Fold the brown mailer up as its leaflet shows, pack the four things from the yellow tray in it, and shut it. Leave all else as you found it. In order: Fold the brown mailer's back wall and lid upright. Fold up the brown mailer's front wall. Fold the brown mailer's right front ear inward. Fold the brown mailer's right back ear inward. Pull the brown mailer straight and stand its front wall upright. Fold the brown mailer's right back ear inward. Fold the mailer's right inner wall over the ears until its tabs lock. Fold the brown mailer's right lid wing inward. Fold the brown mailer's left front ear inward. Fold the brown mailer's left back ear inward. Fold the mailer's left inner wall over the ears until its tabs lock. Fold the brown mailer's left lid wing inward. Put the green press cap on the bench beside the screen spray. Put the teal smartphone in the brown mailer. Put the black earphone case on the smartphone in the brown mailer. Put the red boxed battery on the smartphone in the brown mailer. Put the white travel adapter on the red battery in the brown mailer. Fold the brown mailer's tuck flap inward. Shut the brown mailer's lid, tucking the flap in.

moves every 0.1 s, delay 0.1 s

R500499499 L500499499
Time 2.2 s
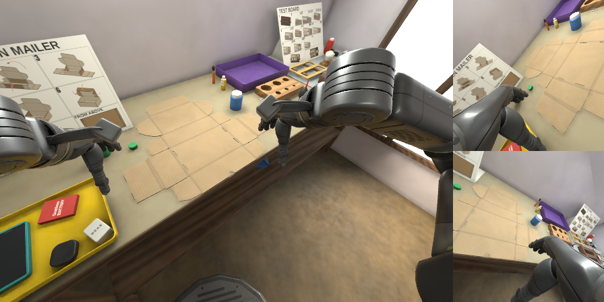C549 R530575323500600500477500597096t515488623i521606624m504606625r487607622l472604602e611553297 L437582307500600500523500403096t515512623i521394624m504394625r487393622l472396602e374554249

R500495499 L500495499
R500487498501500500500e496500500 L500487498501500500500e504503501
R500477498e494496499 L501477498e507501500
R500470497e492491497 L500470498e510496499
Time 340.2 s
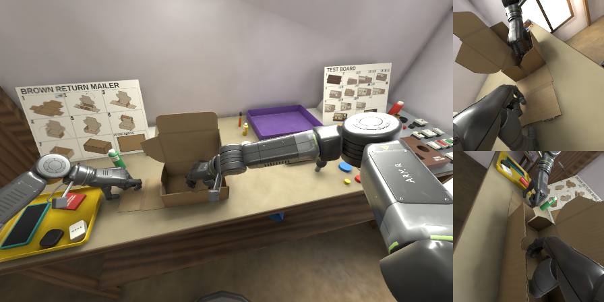C543 R480631342502599516404497530049t514519623i523583625m506583625r490540565l479539558e576558322 L414636336508599507410510458032t515485607i516421608m506456574r490460566l479461560e376585250

L508500502
L506498502
L504495501e498495501
L498494500
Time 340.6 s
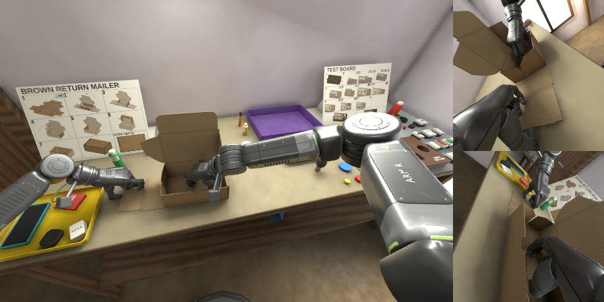C543 R480631342502599516405497530049t514519623i523583625m506583625r490540565l479539558e576558322 L416636336508599507410510458032t515485607i516421608m506456574r490460566l479461560e377585250

L492496499
L491501499
L495505500
L503506502
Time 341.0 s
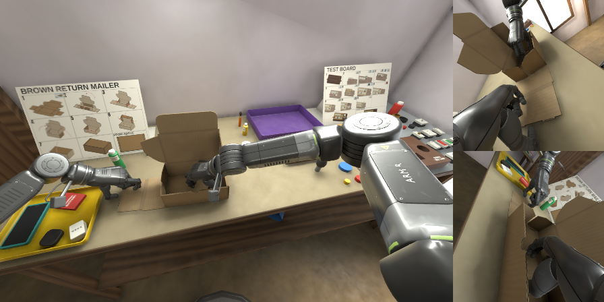C543 R480631342502599516405497530049t514519623i523582625m506583625r490540565l479539558e576558322 L414635335508599507410510458032t515485607i516421608m506456574r490460566l479461560e376583249

L510503503
L512499503
L508496502
L503493501
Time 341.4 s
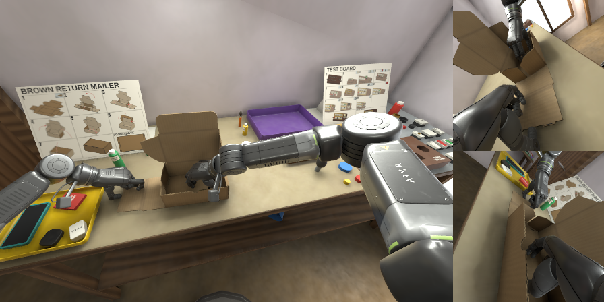C543 R480631342502599516405497530049t514519623i523583625m506583625r490540565l479539558e576558322 L417635336508599507410510458032t515486608i516421608m506456574r490460566l479461560e377584250

L502490501t501499500
L503489501
L504488501
L506486502
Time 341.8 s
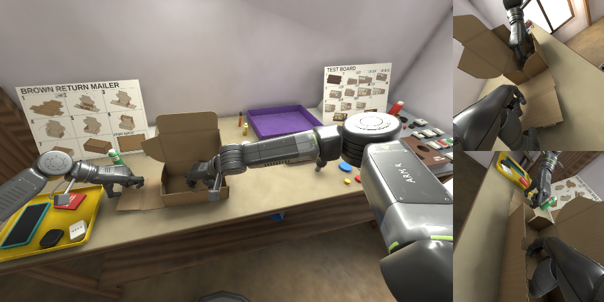C543 R480631342502599516404497530049t514519623i523582625m506583625r490540565l479539558e576558322 L417632336508599508410510458032t516486608i516421608m506456574r490460566l479461560e376583250

L509485502t501498500
L513484503
L518484503
L523484504
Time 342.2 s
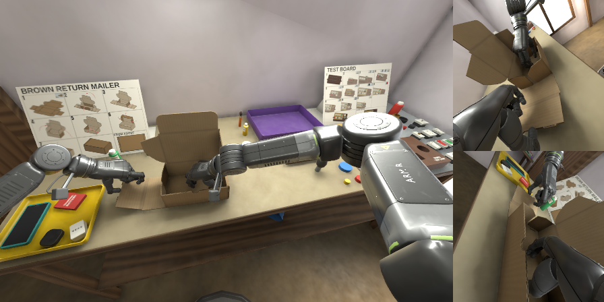C543 R480631342502599516405497530049t514519623i523582625m506583625r490540565l479539558e577558322 L420626337508599508410510458032t516486608i516421608m506456574r490460566l479461560e376581252

L527485505t501497499
L520488504
L504492501
L487499498e495495493
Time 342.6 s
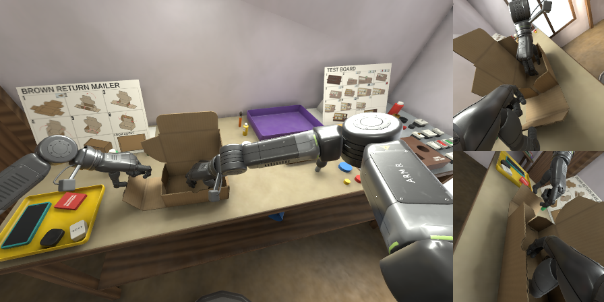C543 R480631342502599516405497530049t514519623i523583625m506583625r490540565l479539558e576558322 L426620338507599507410510459031t516485607i516421608m506456574r490460566l479461560e377580254

L478506497
L478515497
L481522497
L487519498
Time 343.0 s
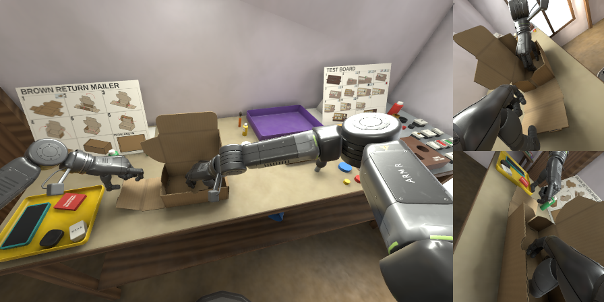C543 R480631342502599516405497530049t514519623i523583625m506583625r490540565l479539558e576558322 L418625336508599507410510458030t516484607i516421608m506456574r490460566l479461560e375580251

L493511499t499501500
hold
hold
L501500501t500501500
L501501501
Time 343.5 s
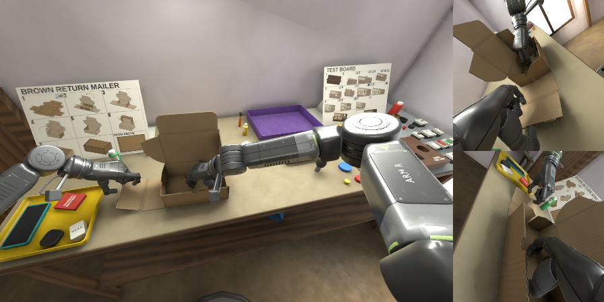C543 R480631342502599516405497530049t514519623i523583625m506583625r490540565l479539558e576558322 L415628336508599507410510458031t516484607i516421608m506456574r490460566l479461560e375581250

L501508501
L502514501
L504517501
L507515502500499499500
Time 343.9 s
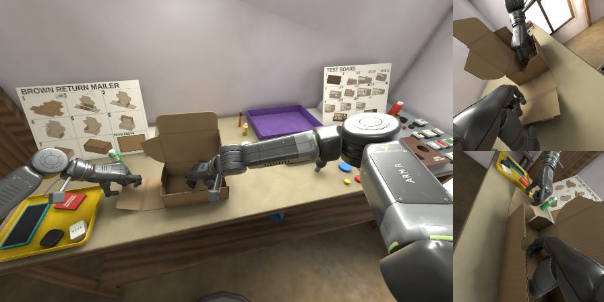C543 R480631342502599516405497530049t514519623i523583625m506583625r490540565l479539558e576558322 L416631336508599507410510458031t516485608i516421608m506456574r490460566l479461560e376582250

L512511503
L516505503501500499500
L518488503501500499500
L518473501502500498500
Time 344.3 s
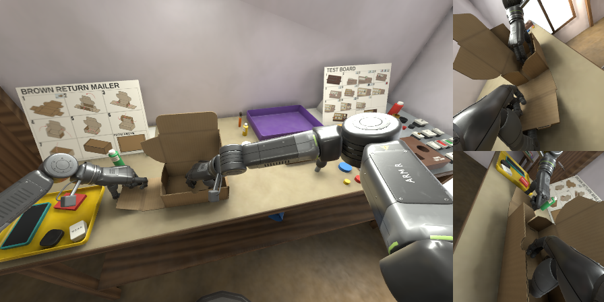C543 R480631342502599516405497530049t514519623i523583625m506583625r490540565l479539558e576558322 L420635337509599508410512458031t516485608i516421608m506456574r490460566l479461560e377585251

L519463499505500500500e492486496
L522463496508500503500
L526466495510499505500
L530467496510499505500
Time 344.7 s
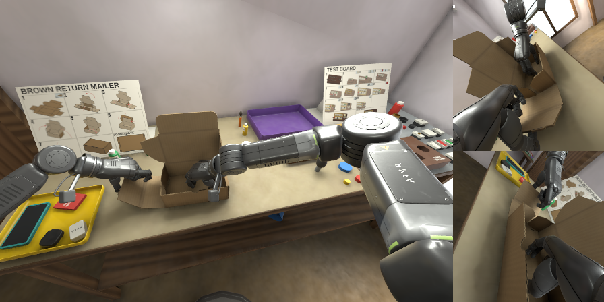C543 R480631342502599516405497530049t514519623i523582625m506583625r490540565l479539558e576558322 L429620336507598517410513459031t515485608i516421608m506456574r490460566l479461560e374579249

L532470499509499504500
L534474501506500503500
L537479504504500501500
L539484505502500501500
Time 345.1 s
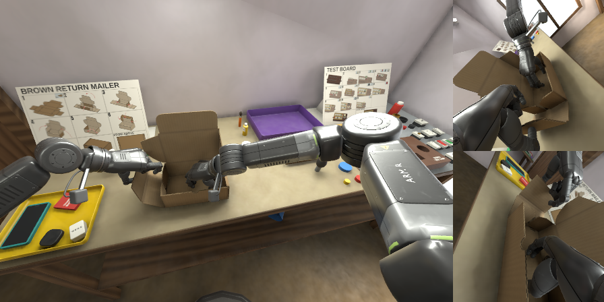C543 R480631342502599516405497530049t514519623i523582625m506583625r490540565l479539558e576558322 L439610336502597526410513459032t515485608i516421608m506456574r490460566l479461560e374577251

L541489507
L542495508
L541502508e518502525
L536507507
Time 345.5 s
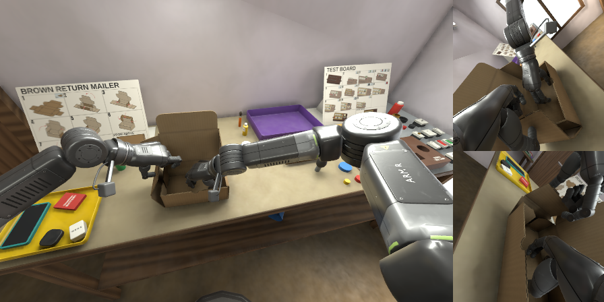C543 R480631342502599516405497530049t514519623i523582625m506583625r490540565l479539558e576558322 L454607338502596527410513459031t515485607i516421608m506456574r490460566l479461560e379577260

L507503502500501500500
L476496496501502500500t501500500
L453494492501503500500
L449498490
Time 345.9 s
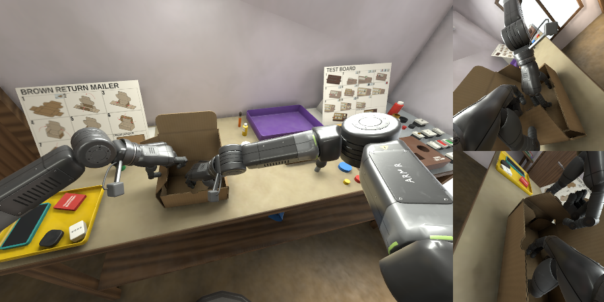C543 R479631342502599516405497530049t514519623i523583625m506583625r490540565l479539558e575558322 L454607338502596528409513461031t516485607i516421608m506456574r490460566l479461560e381578262

L449501490500502499500
L450501490501502499500
L450498489501503500500t499500500
L451495487502504500500
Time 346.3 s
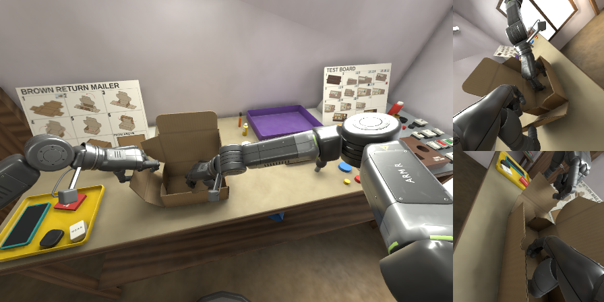C543 R480631342502599516405497530049t514519623i523582625m506583625r490540565l479539558e576558322 L432607333504596529408515465031t516485607i516421608m506456574r490460566l479461560e372576246

L451492486502505500500
L451492486502505499500e488488471
L451492486502505499500
L454492488502505500500
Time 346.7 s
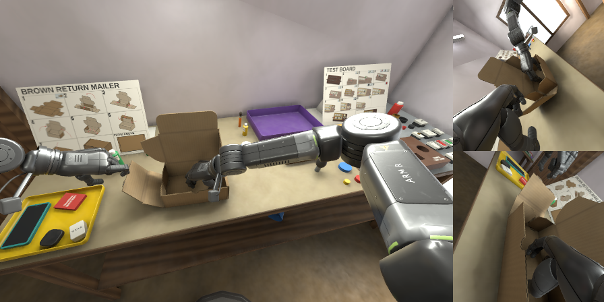C543 R480631342502599516405497530049t514519623i523583625m506583625r490540565l479539558e576558322 L416604328507595532406517470031t515485607i516421608m506456574r490460566l479461560e368573238

L469495492
L487497498500502500500
hold
hold
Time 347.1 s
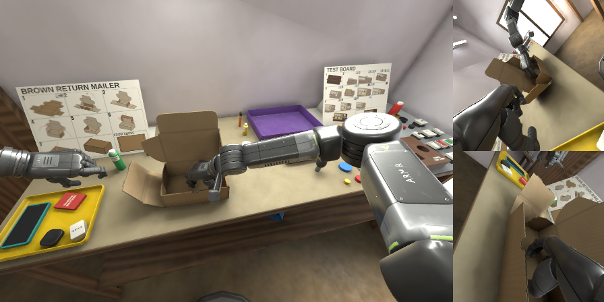C543 R480631342502599516405497530049t514519623i523583625m506583625r490540565l479539558e576558322 L405602325509594533405518475031t515485607i516421608m506456574r490460566l479461560e367571232

L501500501
Lt500500501i500499502m500500501
Lt501504508i501493510m500499512
Lt502513515i502483516m499487534
Lt498522514i505476513m499456547
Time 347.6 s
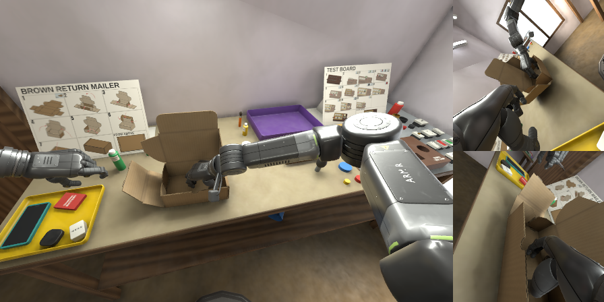C543 R480631342502599516405497530049t514519623i523583625m506583625r490540565l479539558e576558322 L405602325508594533405517475036t516487612i516416615m506457581r490460566l479461560e366571232

Lt499522508i507482506m500442538
Lm501456518
Lt500505500i504498500m501476502
Lt500502499m501489499
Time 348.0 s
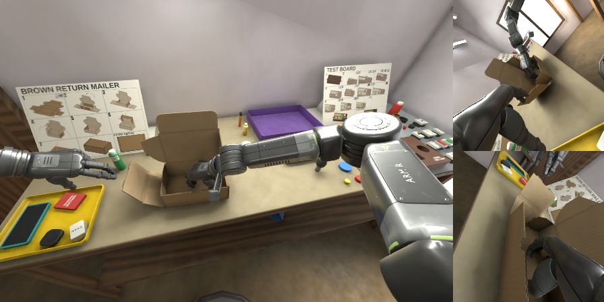C543 R480631342502599516405497530049t514519623i523583625m506583625r490540565l479539558e576558322 L405602325508594533405517474096t515511623i523395624m506402626r490460566l479461560e366571232

hold
hold
Lt500501500m500499500
hold
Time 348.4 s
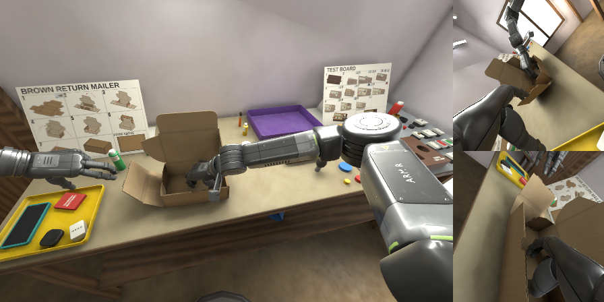C543 R480631342502599516405497530049t514519623i523583625m506583625r490540565l479539558e576558322 L405602325508594533405517474096t515512623i524396625m506394625r490460566l479461560e366571232

hold
hold
L501503501501500498500t500499500i500501500m500501500
L500507501501501496500t500493502i500504501m500504501r500500499l500500499
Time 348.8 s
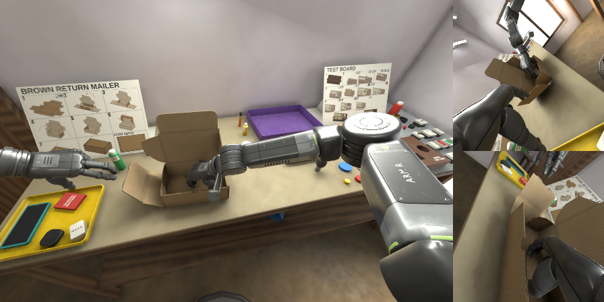C543 R480631342502599516405497530049t514519623i523583625m506583625r490540565l479539558e576558322 L405603325509594533405518475096t515512623i524396625m506394625r490460566l479461560e366571232

L500510500502501495500t500498500i500502500m500503500r500500499l501500500
L500510500502502494500t500494501i500501499m500505500r499500500l501500500
L502515500502502494500i500498499m500504500r500500501l500500501
L503520501502502493500t500494501m500505500
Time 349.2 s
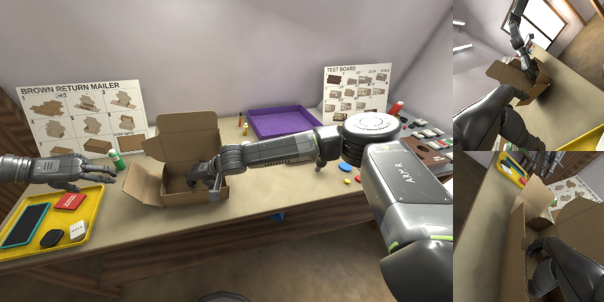C543 R480631342502599516405497530049t514519623i523583625m506583625r490540565l479539558e576558322 L405607325517592535406526477090t515506624i523404627m506399625r490460566l479461560e367573230

L506524501502502493500t500496500m500505500
L509523501502503493500t500495500i501499498m500505500
L515518502502502495500i501494498m500505500
L521512504502502495500t500494501i500497499r500500499l500500499
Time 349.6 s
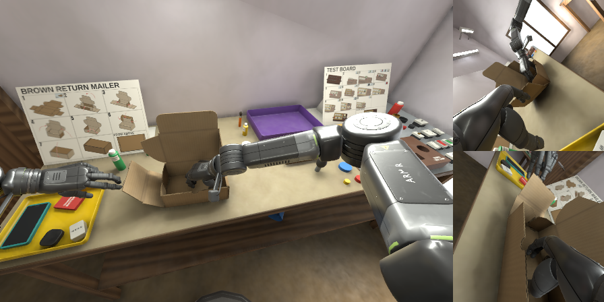C543 R480631342502599516405497530049t514519623i523582625m506583625r490540565l479539558e576558322 L408614325525589537408534481082t515501624i524404627m506404625r490460567l478461560e368577230

L527506505502502495500t500498500i500498499
L529503505502502493500t500496500i500507500m500505500
L533498505503503490500i500510500e505511507
L536494506504504487500t500494500i500501500e507514508
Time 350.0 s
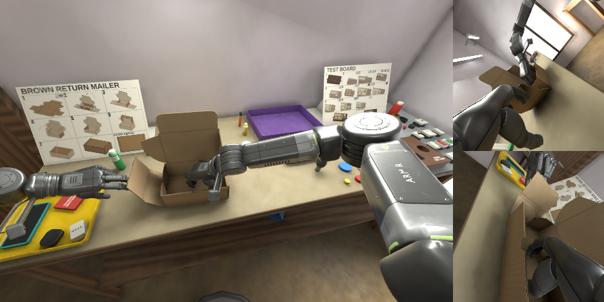C543 R480631342502599516405497530049t514519623i523583625m506583625r490540565l479539558e576558322 L420617327535585539411544485073t515496625i524407626m506410625r490460566l478461559e370583232

L539493506504505486500t500482499i499505501m500509499r500500498l501500498e509516510
L540496506504504487500t501470497i499511501m500515498r500500497
L540499507504504489500t501471496i499515500m500515498r500500497l501499497
L541501507503503490500t500513500i501501498m500495500r500500502l500500502
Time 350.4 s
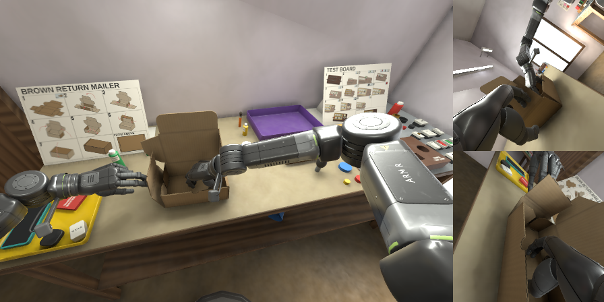C543 R480631342502599516405497530049t514519623i523583625m506583625r490540565l479539558e576558322 L435615329551575541420559492034t516470623i523418627m506424624r490460563l479461557e374590236

L541502508502502494500m500489502r500500502l500500502
L540503508t499515502i502502499m500498502e509509514
L534504507499499503500t499506500i501498499m500500501r500500501l500500501e505501514
L524505506498498506500t499500500i501500500m500502500e501495511
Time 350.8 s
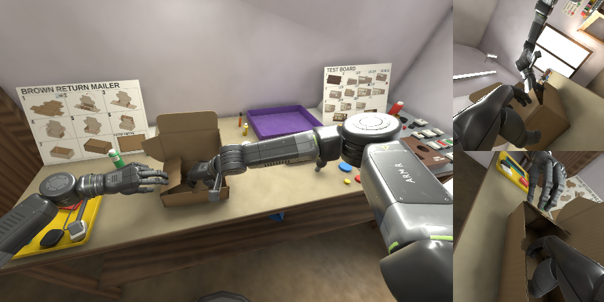C543 R480631342502599516405497530049t513519623i523582625m506583625r490540565l479539558e576558322 L450615331555572541422563495054t515488624i524419625m506419626r490460565l479461559e378594242

L514505505497497511500t500502500
L509506504495496514500t500499500i501501501m500501500
L506505504494494517500
L505506504494494519500t500497500i500501501m500503500
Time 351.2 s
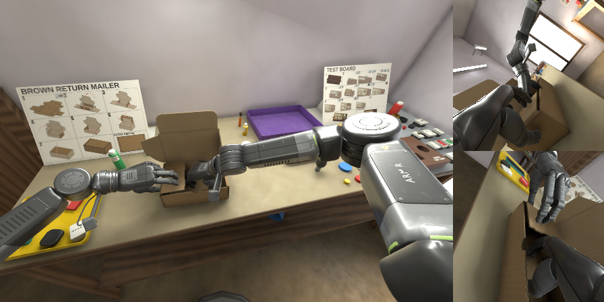C543 R480631342502599516405497530049t513519623i523582625m506583625r490540565l479539558e576558322 L453617332543581540415551489057t515489624i525417625m506418626r490460566l479461560e377590245

L504506504494494519500t500496500i499503500m500502499
L503508503494494519500t500493500i499504500m500503499r500500498l500500498
L502508503494494518500t500493499i499505499m500503499
L501508503495494518500t500494499i499505500m500503500r500500497l500500497
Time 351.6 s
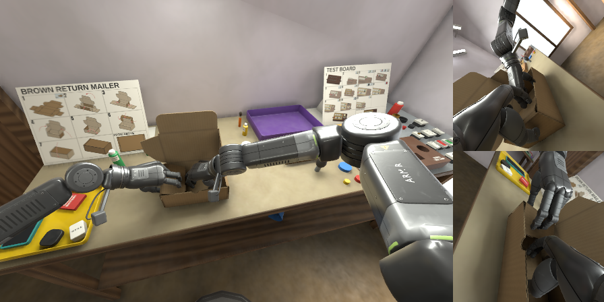C543 R480631342502599516405497530049t513519623i523583625m506583625r490540565l479539558e576558322 L453620333519592535406527478049t515484624i524418625m506421625r490460565l478461559e375581251

L500507503495495516500t501495499i499506500m500504500r500499498e504484517
L499506503496495514500
L499505502496496511500t500496500i500505500m500504500
L499505501497496510500t500496500
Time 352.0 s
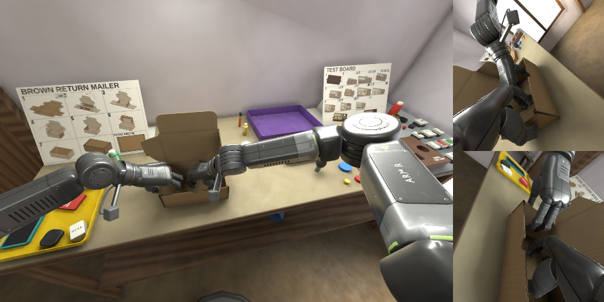C543 R480631342502599516405497530049t514519623i523583625m506583625r490540565l479539558e576558322 L452623333498595530405507471040t515479623i524424625m506425625r490459563l478461556e377575257

L499505501497497508500t500496500i500503500m500503500
L498504501498498506500t500496500i500504500m500504500
L497503501498499504500
L497503500499499503500t500497500i499504500m500504500
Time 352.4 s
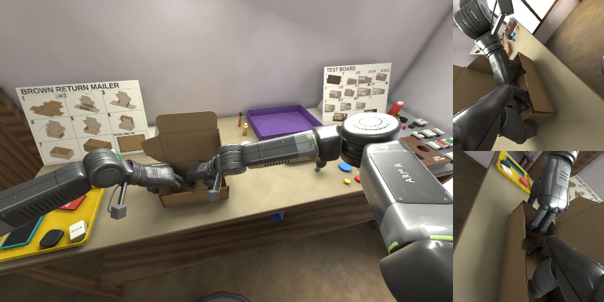C543 R480631342502599516405497530049t514519623i523583625m506583625r490540565l479539558e576558322 L451625333487596526405496468032t515474624i524427625m506427625r490459562l478461556e379573261

L497502500t500497499i499504499m500505499
L497502500t500497499i499505499r500500499l501499499
L497501499500501499500t500497500m500505499
L497501499
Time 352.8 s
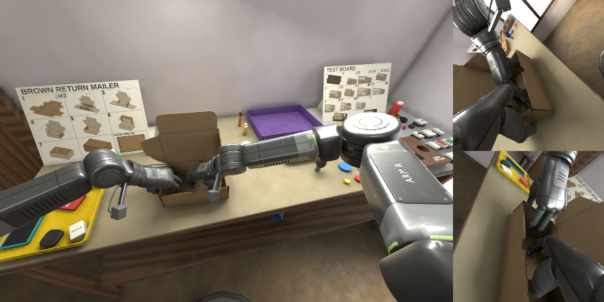C543 R480631342502599516405497530049t514519623i523583625m506583625r490540565l479539558e576558322 L450625333486595526406495467027t515471623i523429625m506429625r490459562l479460556e378573261

Lt500499500i500503500
L499500501t500498500i500503500m500505499
Li500503500l500500501
Li500504500
